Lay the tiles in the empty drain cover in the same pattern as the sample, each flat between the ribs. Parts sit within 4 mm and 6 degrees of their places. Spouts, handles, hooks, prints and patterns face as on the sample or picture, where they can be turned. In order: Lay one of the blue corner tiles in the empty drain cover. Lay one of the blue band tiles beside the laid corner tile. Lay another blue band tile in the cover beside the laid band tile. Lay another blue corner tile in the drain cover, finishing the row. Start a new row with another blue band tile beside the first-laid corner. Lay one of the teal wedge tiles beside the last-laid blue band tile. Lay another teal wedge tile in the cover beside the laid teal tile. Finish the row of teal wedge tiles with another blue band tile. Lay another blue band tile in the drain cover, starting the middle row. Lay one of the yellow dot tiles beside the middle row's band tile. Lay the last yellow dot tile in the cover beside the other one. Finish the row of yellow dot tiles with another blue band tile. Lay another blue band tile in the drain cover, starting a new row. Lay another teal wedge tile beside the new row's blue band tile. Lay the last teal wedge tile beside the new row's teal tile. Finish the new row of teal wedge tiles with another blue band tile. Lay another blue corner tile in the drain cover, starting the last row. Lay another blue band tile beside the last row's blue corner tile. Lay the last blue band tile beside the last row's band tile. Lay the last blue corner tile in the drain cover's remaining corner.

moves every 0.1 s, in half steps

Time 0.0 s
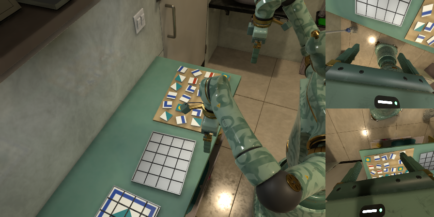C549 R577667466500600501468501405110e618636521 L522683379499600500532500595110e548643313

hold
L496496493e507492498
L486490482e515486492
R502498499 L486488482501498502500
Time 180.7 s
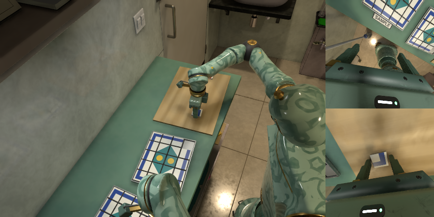C549 R518733449500600500532500595052e579680488 L483681307498600501517500599110e523641248

hold
hold
hold
R500500500502500501496
hold
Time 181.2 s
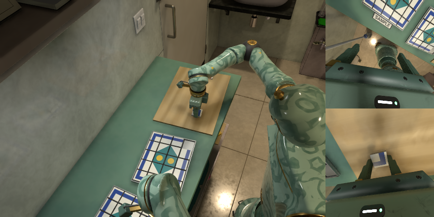C549 R518733448500600500532500595043e579680488 L483681307498600501517500599110e523641248

hold
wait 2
R500486500
R499474498
R495468482
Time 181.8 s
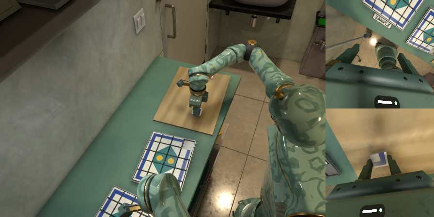C549 R518730448500600500532500595043e579679488 L483681307498600501517500599110e523641248

R490470460
R482474439e448484485
R476482423498500499500
R474488414
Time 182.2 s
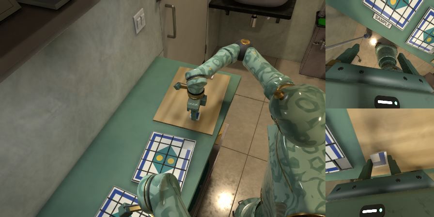C549 R514725436500600500532500595043e568677485 L483681307498600501517500599110e523641248

R473494411
R473502411
R475510412500502500500
R477514421
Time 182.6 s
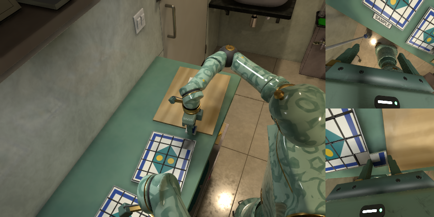C549 R508726417501600500533499595043e550677476 L483681307498600500517500599110e523641248

R481514434
R488512455
R492510471
R496506484
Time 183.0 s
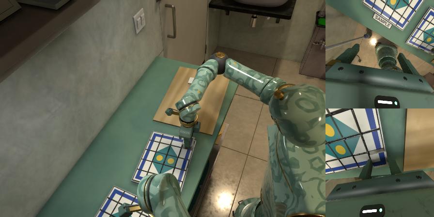C549 R505728406501600500533499594043e542679469 L483681307498600501517500599110e523641248

R498502493
hold
hold
hold
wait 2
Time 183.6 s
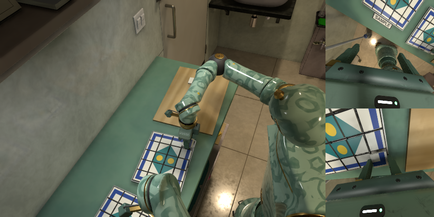C549 R505729405501600500533500594043e541680468 L483681307498600501517500599110e523641248

R502506501
R504512501499502502500
R504512501
R502510501
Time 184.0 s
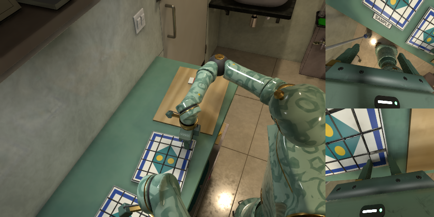C549 R505731405500600500534500594043e542681468 L483681307498600501517500599110e523641248

R500508500
R500504500500500500510
R501502498500500500509
R502500499
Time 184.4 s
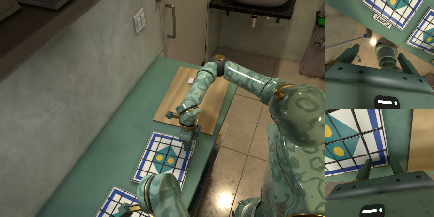C549 R505733405500600500534500594052e541682468 L483681307498600501517500599110e523641248

hold
hold
hold
R500488500
R501476504500500500540
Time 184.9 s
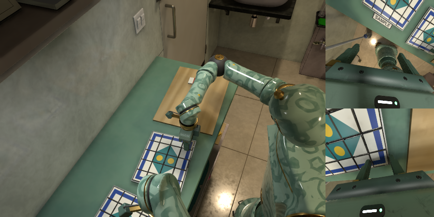C549 R505731405500600500534500594055e541681468 L483681307498600501517500599110e523641248

R505462520500500500540
R508450540500500500540
R511440563
R517438582
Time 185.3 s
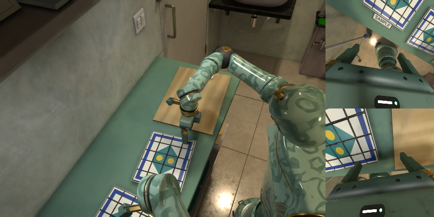C549 R506722413500600500534500594110e548675473 L483681307498600501517500599110e523641248

R518446590
R517458588
R514468577
R513474564
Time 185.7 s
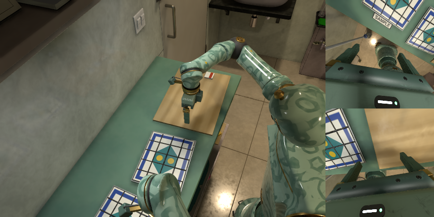C549 R510711433500600499534501594110e562671482 L483681307498600501517500599110e523641248

R510480546
R506486531
R504492516
R502498507
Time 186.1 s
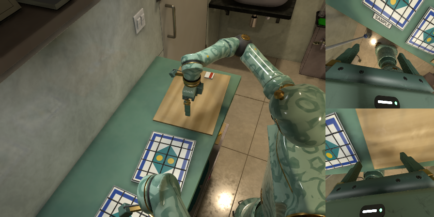C549 R511709439500600500533500594110e567669484 L483681307498600501517500599110e523641248

hold
hold
hold
hold
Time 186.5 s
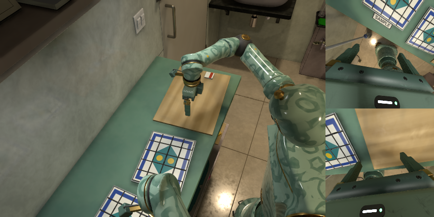C549 R511709439500600500534500594110e567669484 L483681307498600501517500599110e523641248

hold
hold
hold
hold
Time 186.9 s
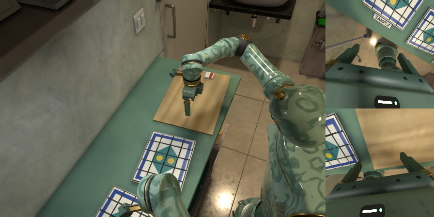C549 R511709439500600500534500594110e567669484 L483681307498600501517500599110e523641248

done
